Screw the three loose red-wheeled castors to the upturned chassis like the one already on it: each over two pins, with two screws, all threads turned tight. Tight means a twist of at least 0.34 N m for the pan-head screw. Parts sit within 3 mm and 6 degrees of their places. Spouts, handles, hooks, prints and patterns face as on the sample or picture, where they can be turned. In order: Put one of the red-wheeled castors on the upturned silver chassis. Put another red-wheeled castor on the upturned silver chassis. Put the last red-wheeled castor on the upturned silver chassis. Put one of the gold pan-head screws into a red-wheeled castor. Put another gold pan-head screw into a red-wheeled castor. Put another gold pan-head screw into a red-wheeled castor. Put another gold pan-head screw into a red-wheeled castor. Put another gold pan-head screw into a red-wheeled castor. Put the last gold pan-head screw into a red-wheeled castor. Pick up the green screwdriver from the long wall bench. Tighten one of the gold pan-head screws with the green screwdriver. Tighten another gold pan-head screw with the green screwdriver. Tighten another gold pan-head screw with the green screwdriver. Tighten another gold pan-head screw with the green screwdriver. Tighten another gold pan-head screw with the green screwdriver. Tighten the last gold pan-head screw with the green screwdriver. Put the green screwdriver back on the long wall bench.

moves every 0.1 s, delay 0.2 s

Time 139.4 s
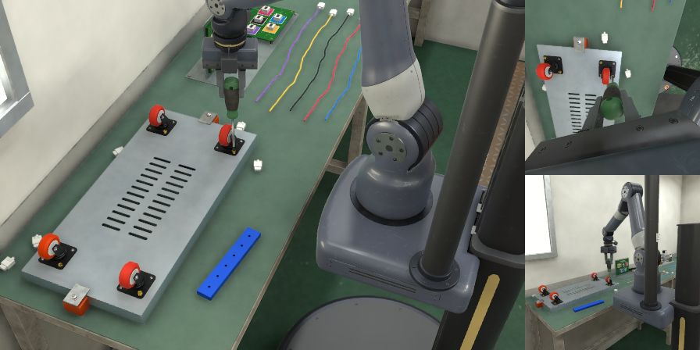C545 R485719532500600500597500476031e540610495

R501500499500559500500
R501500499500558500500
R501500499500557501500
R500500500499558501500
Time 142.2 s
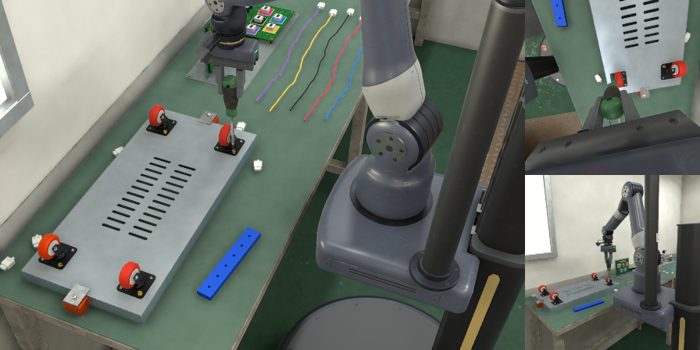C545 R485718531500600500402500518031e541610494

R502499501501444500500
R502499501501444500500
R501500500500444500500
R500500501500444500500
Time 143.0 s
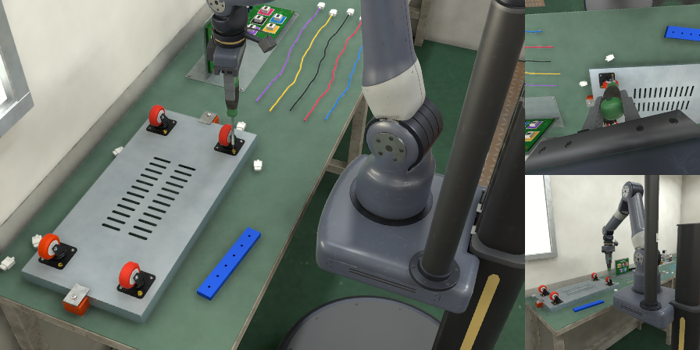C545 R485718532500600499507500400031e541610494

R500500501501443500500
R500499500500443500500
R500499500500443500500
R500500500500443500500
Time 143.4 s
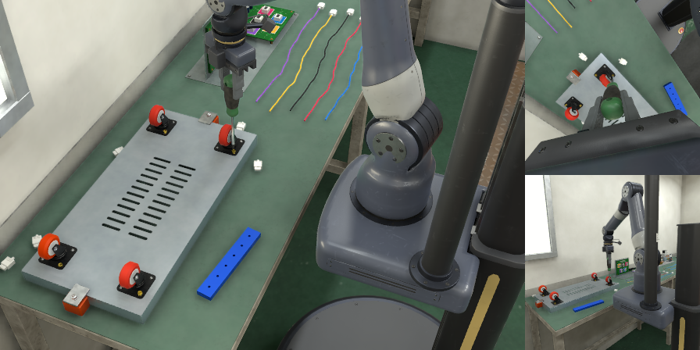C545 R485718532500600500580500440031e541610494

R500500500500444500500
R500499500500443500500
R500500500500447501500
R500503500500467501500
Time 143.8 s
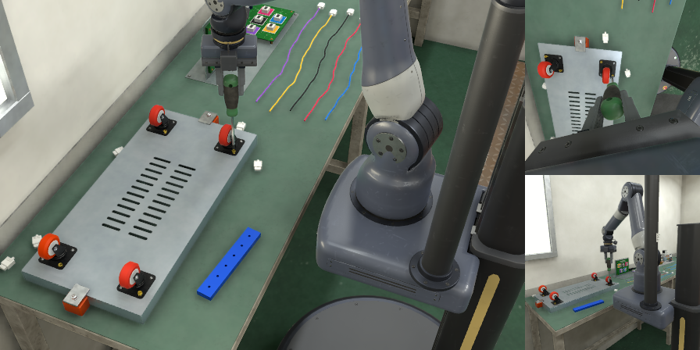C545 R485718532500600500599500510031e541610494

R501506500500493500500
R501504500500522500500
R501501500500545500500
R501500500500556500500
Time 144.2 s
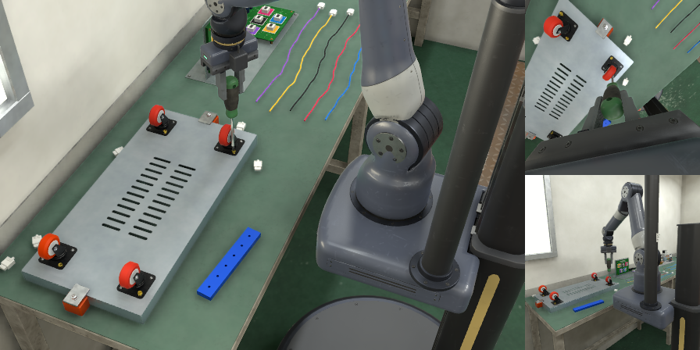C545 R485719532500600500586500552031e540611495

R501500500500558500500
R501500500500557501500
R501500500499558501500
R501500500499557501500
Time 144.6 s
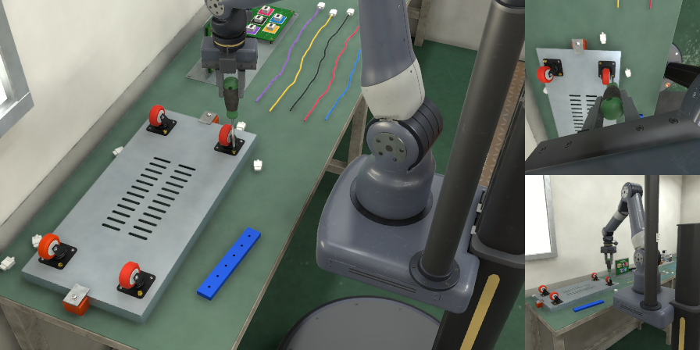C545 R485719532500600500599500483031e540611495

R501500499500558500500
R500500499500559500500
R500500499499559500500
R500500499499557501500
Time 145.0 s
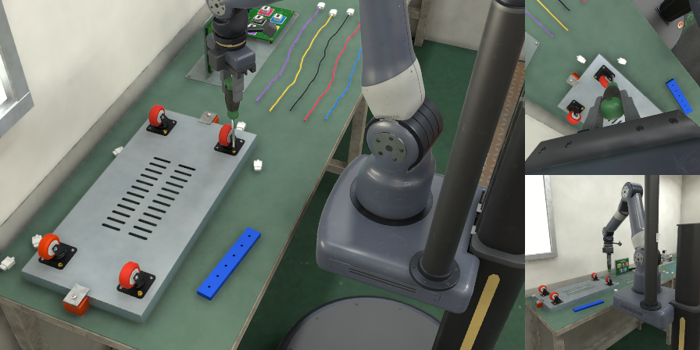C545 R485719532500600500540500409031e540610494

R501500499500558501500
R500500499500558501500
R500500500499558500500
R499500500499557500500
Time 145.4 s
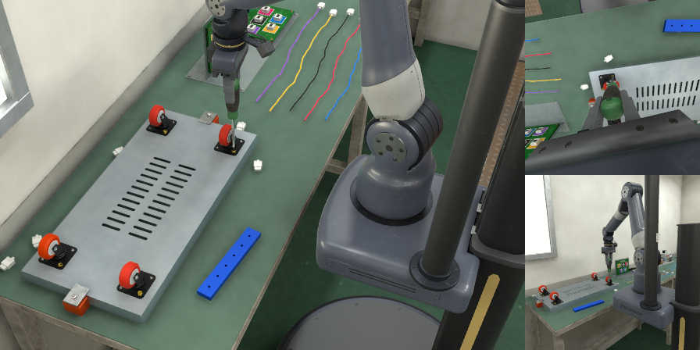C545 R485720532500600500456500410031e541610494

R500500500500557500500
R500500499500558501500
R500500500500557501500
R499500500500558500500
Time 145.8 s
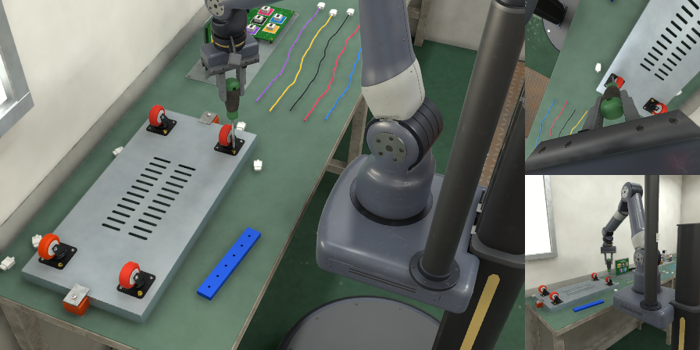C545 R485720532500600500403500476031e540610494

R499500500500558500500
R500500501500557501500
R500500501500554501500
R500500501500533500500
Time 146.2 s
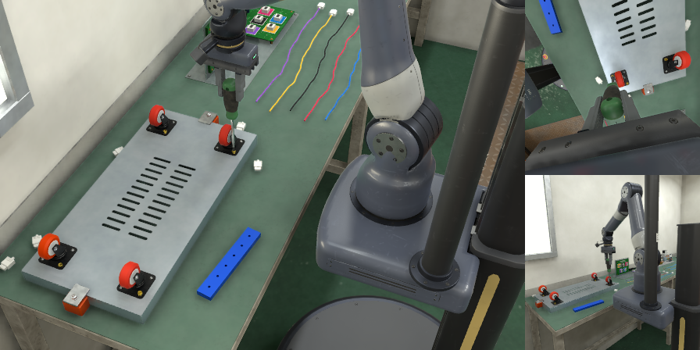C545 R484720531500600500413500550031e540611494

R500500500500512500500
hold
hold
R501496500500495501500
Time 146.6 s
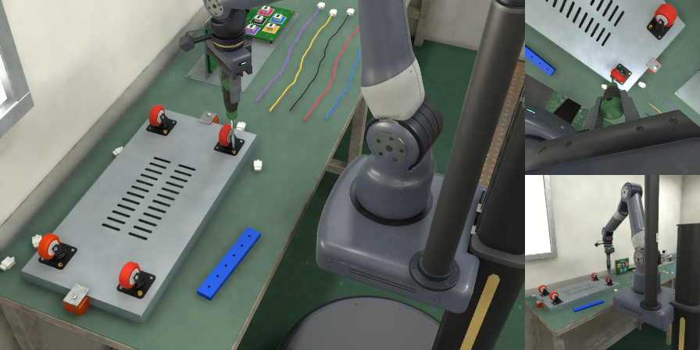C545 R484720532500600500449500586031e540611495

R501493500500487501500
R501495500500470500500
R501498500500453500500
R501500499500444500500
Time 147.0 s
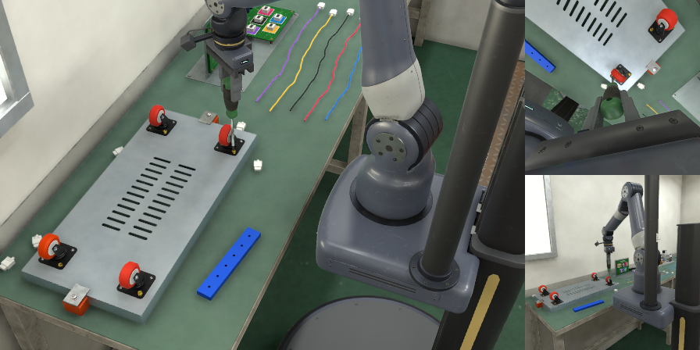C545 R484718532499600500442500581031e541610494

R501499499500443500500
R501499500501443500500
R502500500501444500500
R502500500500444500500
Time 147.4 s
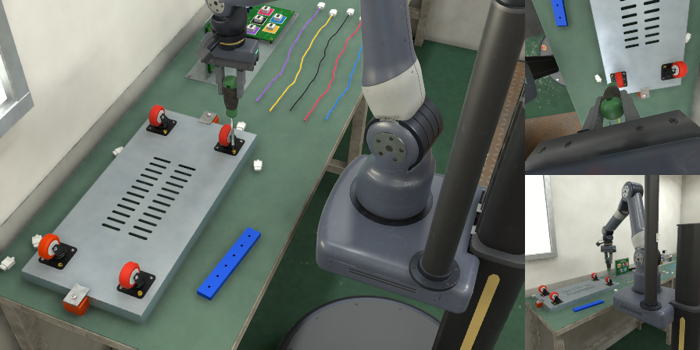C545 R485718531500600499401500517031e541610494

R501499501500444500500
R501499501500443500500
R501500501500443500500
R501500501501443500500
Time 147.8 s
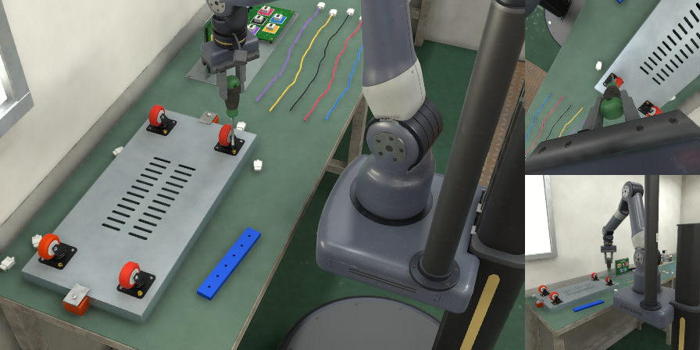C545 R485718532499600500429499429031e541610494

R501499501501444500500
R501499500500444500500
R500499501500444500500
R500500501501444500500
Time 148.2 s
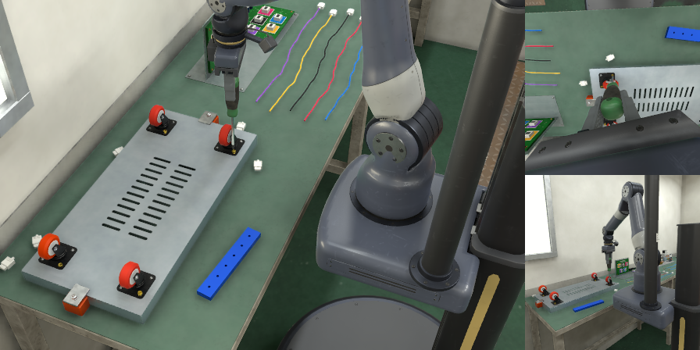C545 R485718532500600500497500400031e541610494

R500500501501444500500
R500499500500444500500
R500499500500444500500
R500500500500444500500
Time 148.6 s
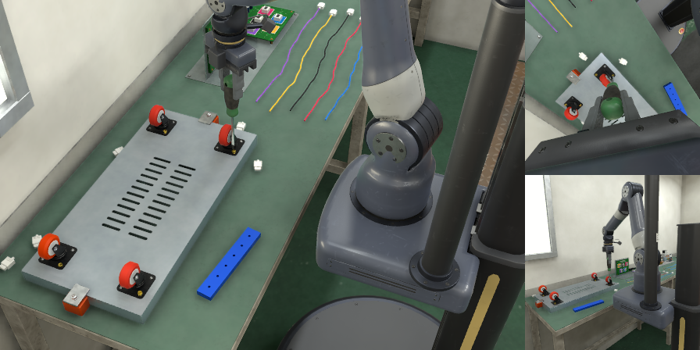C545 R485718532500600500573500432031e541610494

R500500500500443500500
R500499500500444500500
R500500500500448500500
R500503500500468501500
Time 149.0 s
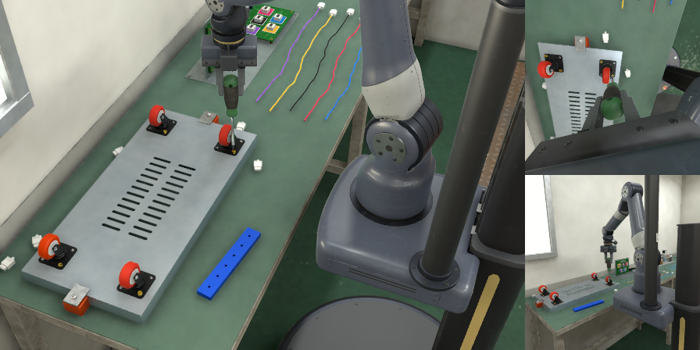C545 R485718532500600500598500522031e541610494

R501505500500493501500
R502504500500522500500
R501502500500545500500
R501500500500555500500
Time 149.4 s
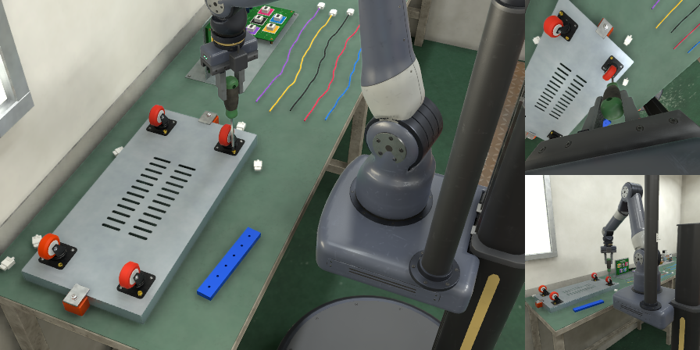C545 R485719532500600500586500551031e540611495

R501500500500558500500
R501500500500558500500
R501500500499558500500
R501500500500558500500
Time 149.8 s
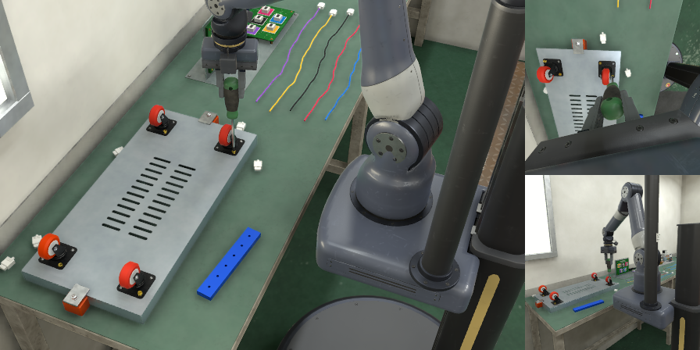C545 R485720532500600500596500472031e540611495

R501500499500558500500
R501500499500558501500
R501500499500557501500
R500500499499557500500
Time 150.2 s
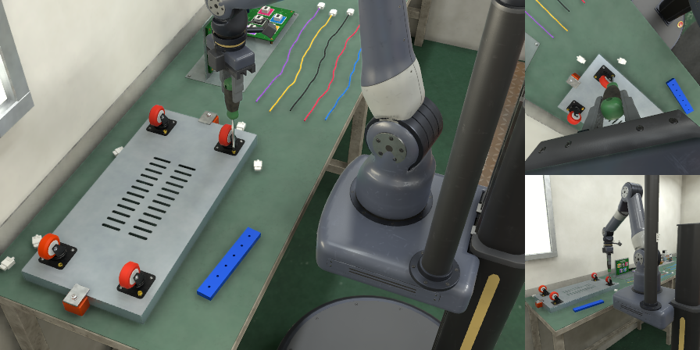C545 R485720532500600500540500408031e540610494

R500500500499558500500
R500500499500558500500
R500500499500558501500
R500500500500557501500
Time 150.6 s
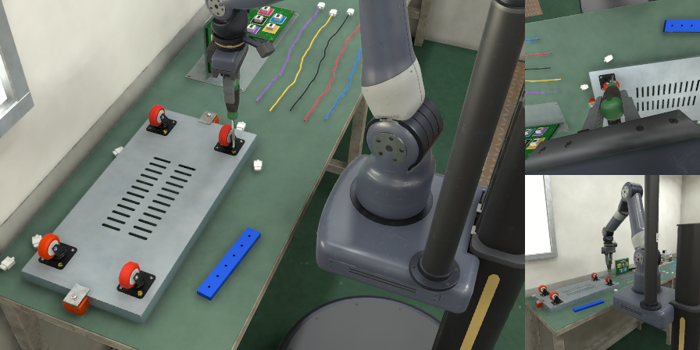C545 R485720532500600500466500406031e540610494

R499500500499558500500
R499500500500557500500
R500500500500558501500
R500500500500558501500
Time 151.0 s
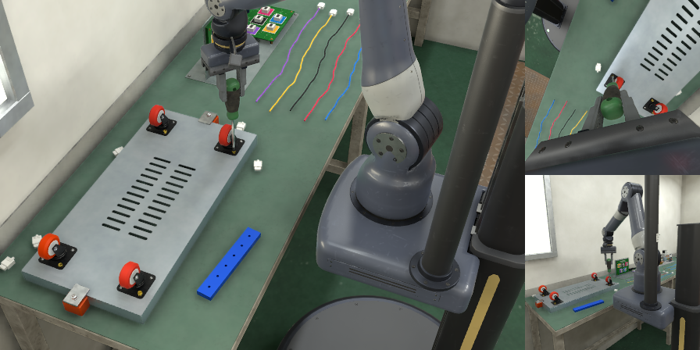C545 R485720532500600500406500466031e540611495

R500500500500558500500
R499500500500558500500
R500500501500553501500
R500500501500533501500
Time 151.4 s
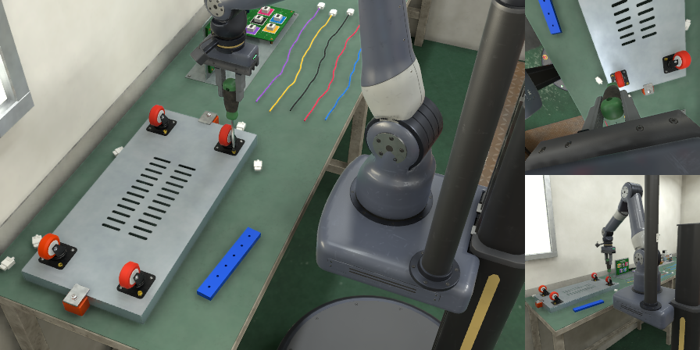C545 R484720532500600500413500550031e540611494

R500500500500512500500
R500500500
hold
R501500500500499501500
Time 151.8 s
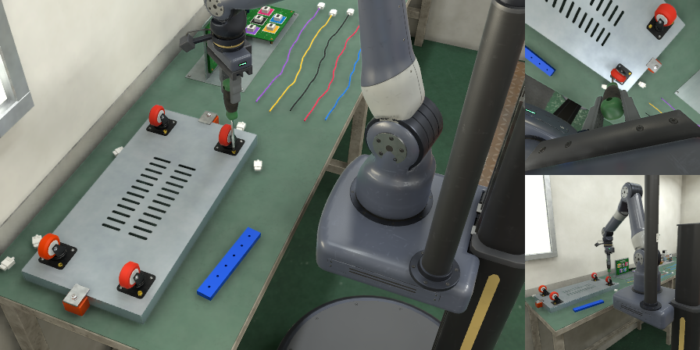C545 R484720532500600500449500586031e540611495

R501497500500495501500
R501493500500487500500
R501494500500470500500
R501498500500453500500
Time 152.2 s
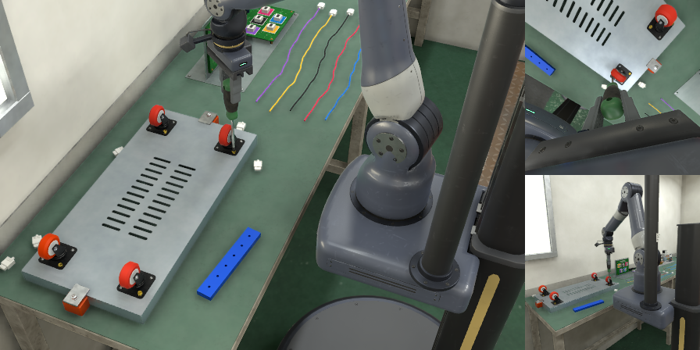C545 R484719532500600500447500585031e540610494

R501500500500445500500
R501500499500443500500
R502499499500444500500
R502499500500444500500
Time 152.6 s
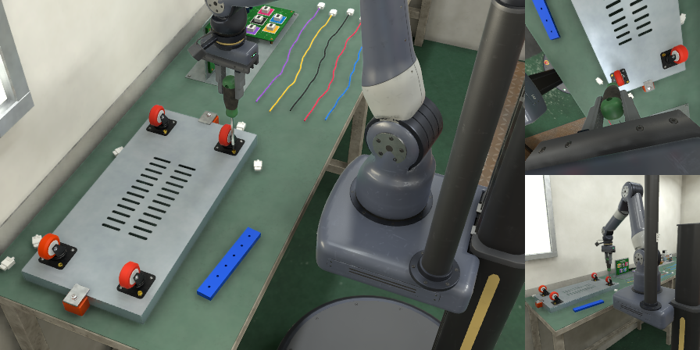C545 R484718532500600500404500527031e541610494

R501499501500444500500
R501500501500444500500
R501500500500443500500
R501500500501444500500
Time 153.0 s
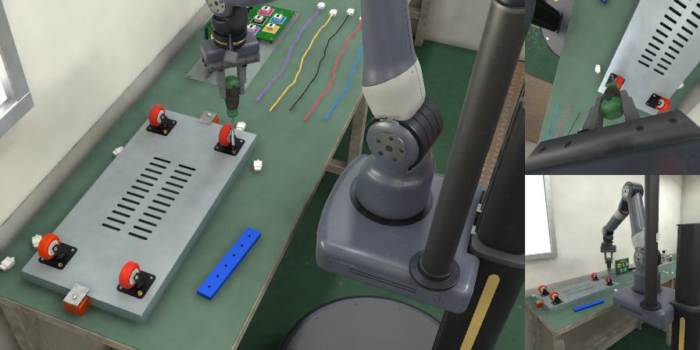C545 R485718532500600500410499456031e541610494

R501499501501443500500
R501499501500444500500
R501499501500443500500
R501500501500443500500
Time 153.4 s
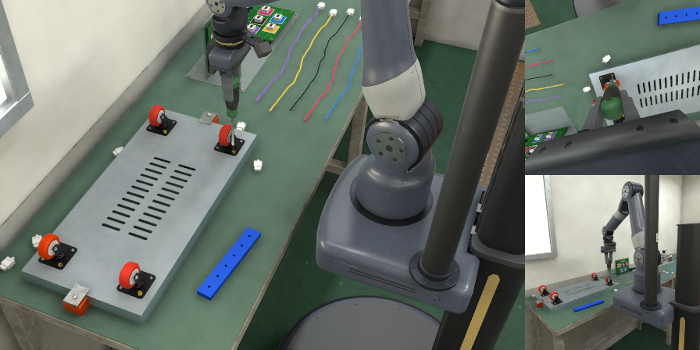C545 R485718532500600500485500401031e541610494

R500499501500444500500
R500499501500444500500
R500500500501443500500
R500500500501443500500
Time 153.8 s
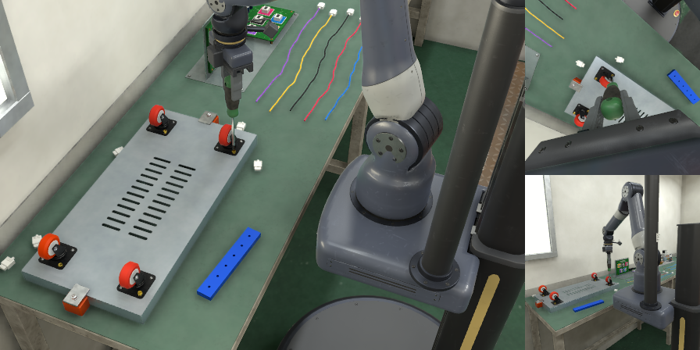C545 R485718532500600499557500418031e541610494

R500499500500443500500
R500499500500444500500
R500499500500444501500
R500500500500447501500
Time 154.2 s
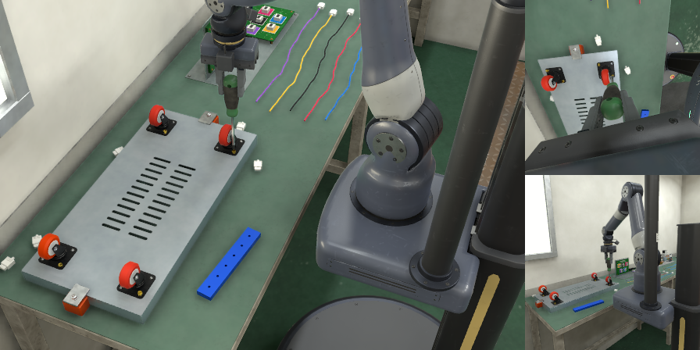C545 R485718532500600500599500490031e541610494

R500503500500467500500
R501506500500493500500
R501505500500522500500
R501501500500546500500
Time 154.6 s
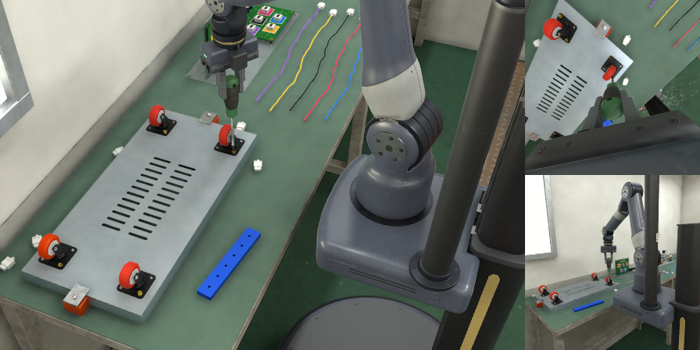C545 R484719532500600500582500557031e540611495

R501500500500555500500
R501500500499557500500
R501500500499558500500
R501500500500557500500
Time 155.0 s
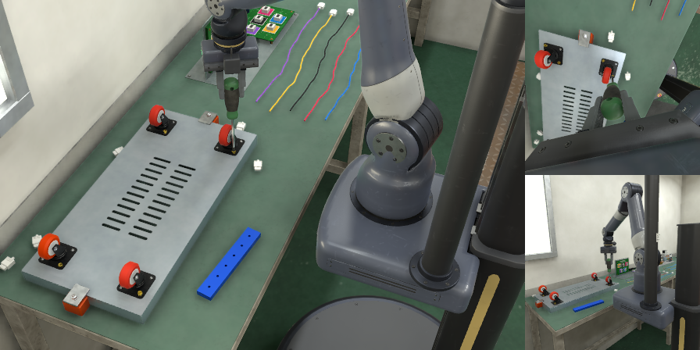C545 R485720532500600500600500493031e540611495

R501500499500557500500
R501500499500558501500
R501500499499558501500
R500500500499558500500
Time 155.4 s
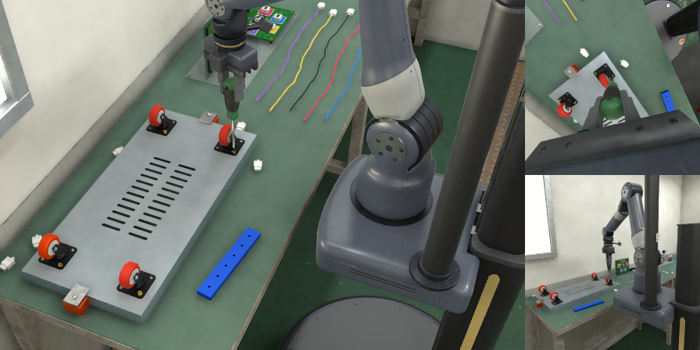C545 R485720532500600500559500420031e540610494

R500500499499557500500
R500500499500557500500
R500500499500557501500
R500500500500558501500
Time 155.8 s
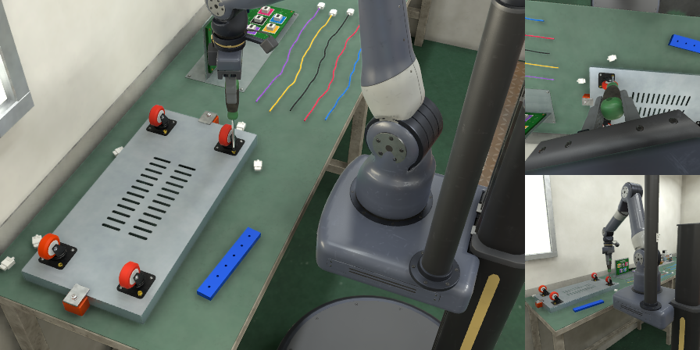C545 R485720532500600500487500401031e540610495

R500500500499559501500
R499500500500558500500
R499500500500558500500
R500500500500558501500
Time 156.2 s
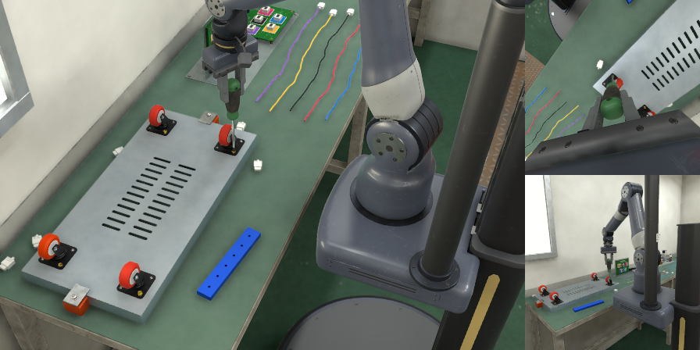C545 R485720532500600500410500456031e540611495

R500500500500558501500
R500500500500557500500
R499500500500558500500
R500500501500554501500
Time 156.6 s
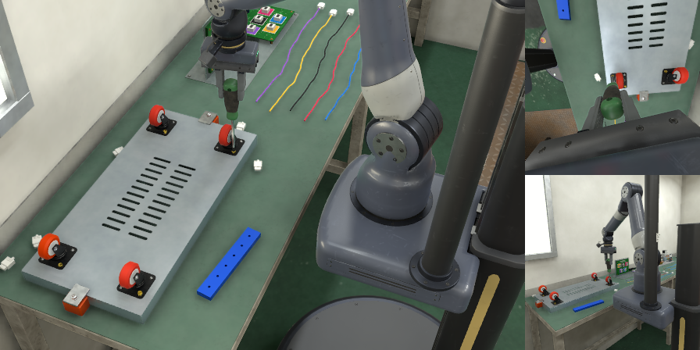C545 R485720532500600500408500540031e540611495

R500500501500534501500
hold
R500500500500502500500
hold
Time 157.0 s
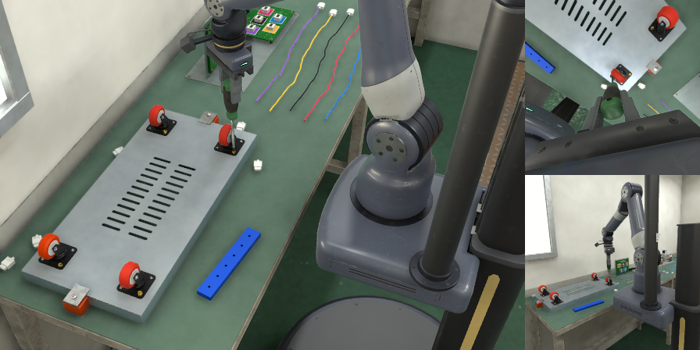C545 R484720532500600500448500585031e540611495

hold
R501497500500495501500
R501494500500487501500
R501494500500469500500
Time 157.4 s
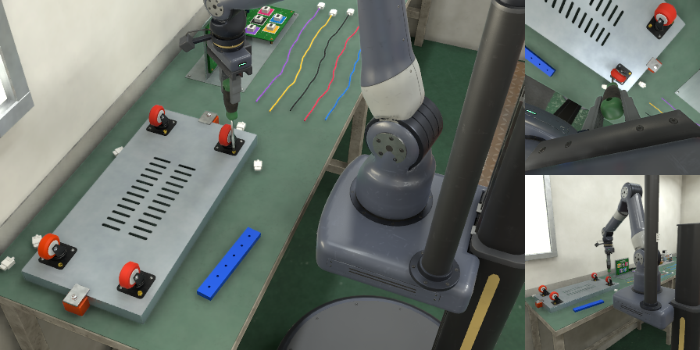C545 R484720532500600500449500586031e540611495

R501497499500452500500
R501499499500445500500
R501500500500444500500
R502500500500443500500
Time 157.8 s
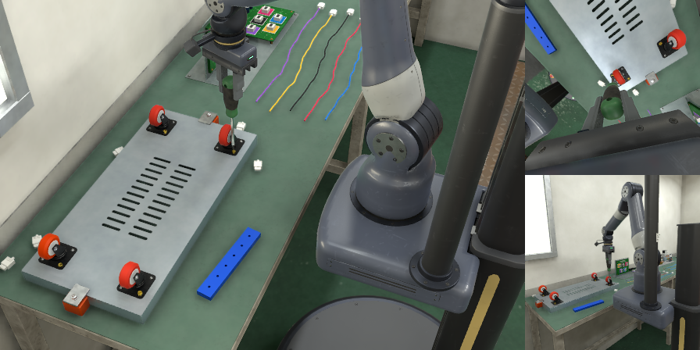C545 R484718532500600500417500556031e541610494

R502499500500443500500
R502499500501444500500
R501500501501443500500
R501500501500443500500
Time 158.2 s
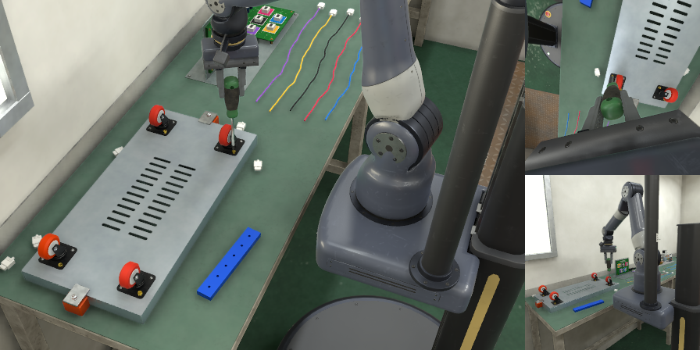C545 R485718531500600499403500475031e541610494

R501499501500443500500
R501499500500443500500
R501499500500444500500
R500500501500445500500
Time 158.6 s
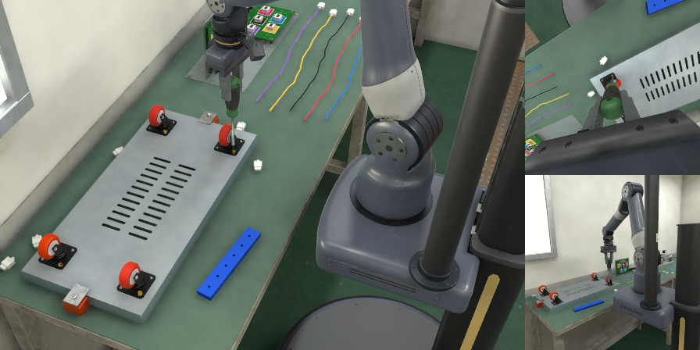C545 R485718532500600500455500411031e541610494

R500500501501444500500
R501499501501443500500
R501499501500444500500
R500500501500444500500
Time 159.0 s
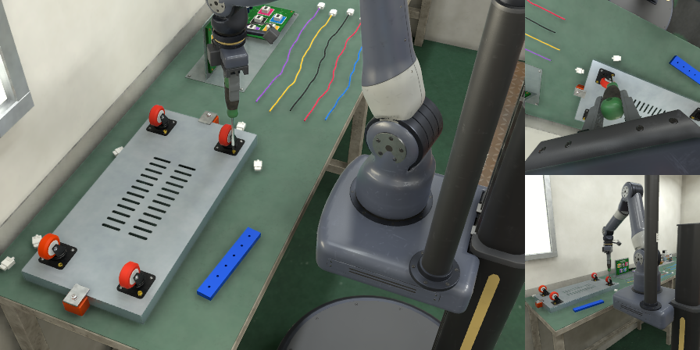C545 R485718532500600500538500408031e541610494

R500500500500444500500
R500499500500443500500
R500499500500443500500
R500499500500444500500
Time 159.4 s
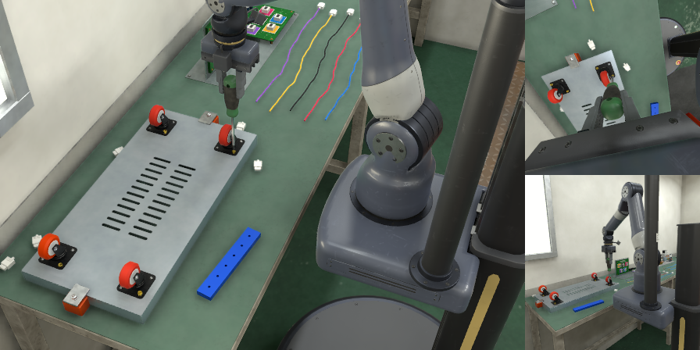C545 R485718532500600500595500468031e541610494

R500500500500447501500
R500503500500468501500
R500506500500492500500
R501505500500522500500
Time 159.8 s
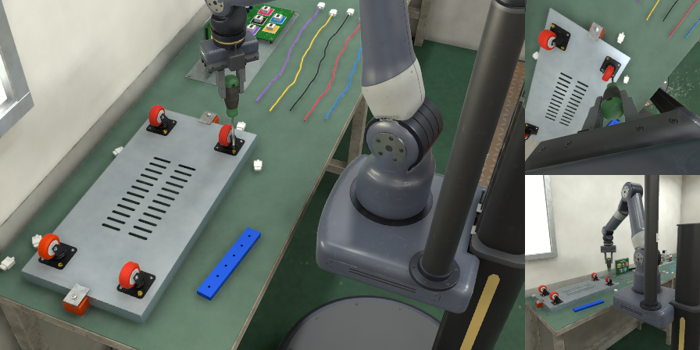C545 R485718532500600500587500549031e541610494

R501501500500546500500
R501500500500556500500
R501500500500557500500
R501500500500557500500
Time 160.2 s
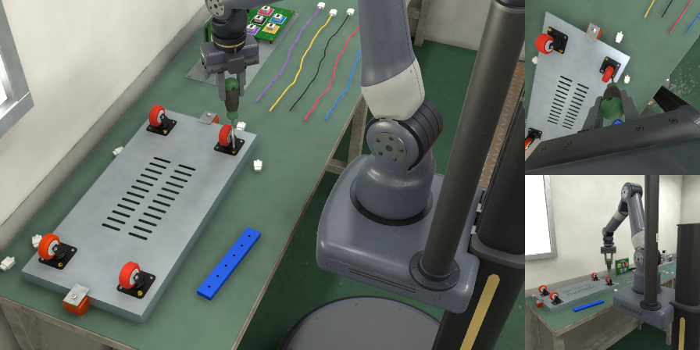C545 R485720532500600500597500525031e540611495

R501500500500558501500
R501500500500558501500
R501500499499559500500
R501500499499559500500
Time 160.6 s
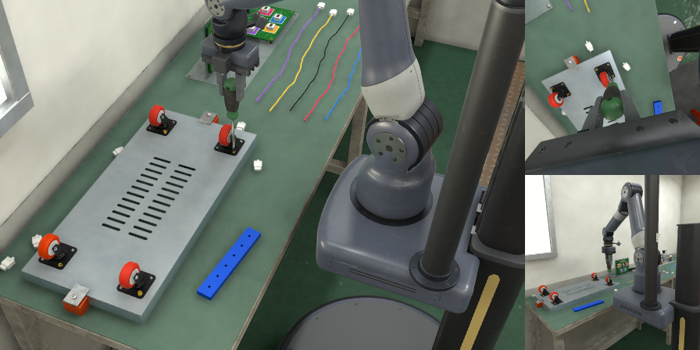C545 R485720532500600500582500443031e540611495

R501500499500558500500
R500500499500557500500
R500500499499557500500
R500500499499557501500
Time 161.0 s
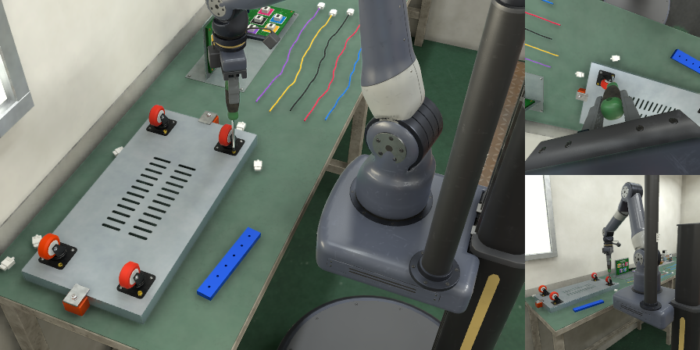C545 R485720532500600500508500400031e540610495

R500500499500558501500
R500500499500558500500
R499500500499558501500
R500500500499558501500
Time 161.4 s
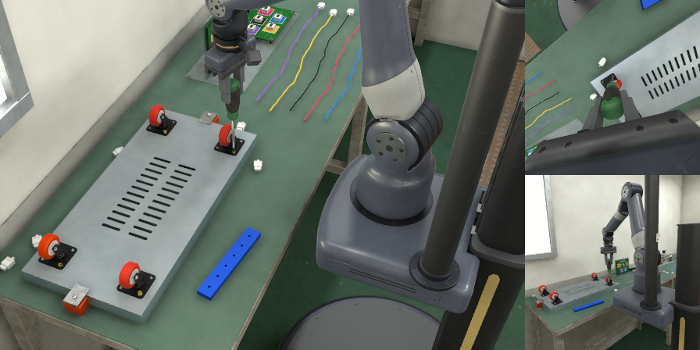C545 R485720532500600500430500429031e540610494

R499500500500559501500
R499500500500557500500
R499500501500557500500
R500500501500557501500
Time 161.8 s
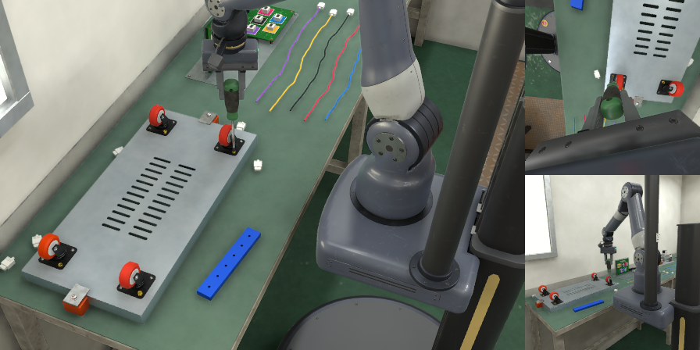C545 R485720531500600500402500520031e540611495

R500500501500554501500
R500500500500534501500
hold
hold
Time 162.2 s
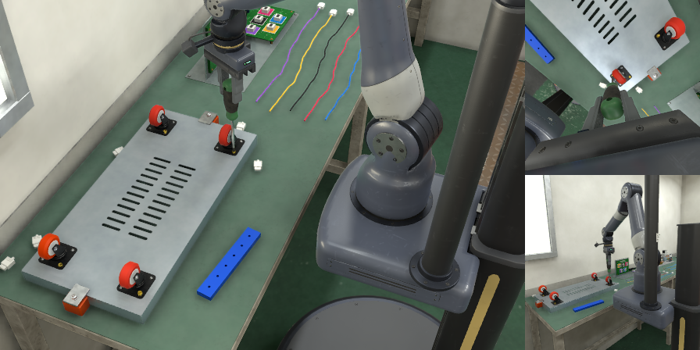C545 R484720532500600500441500580031e540611495

hold
R500497500500495500500
R500494500500488500500
R501494500500470501500
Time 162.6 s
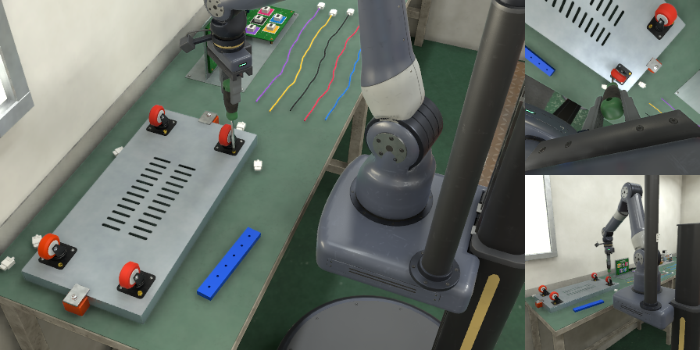C545 R484720532500600500449500586031e540611495

R502497500500452500500
R502499500500445500500
R501500499500445500500
R502500499500444500500
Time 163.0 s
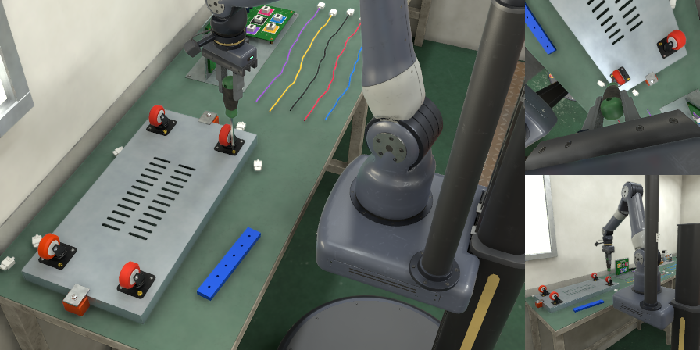C545 R484718532500600500417500556031e541610494

R502500500500444500500
R501499501500443500500
R501499501500443500500
R501499501501443500500
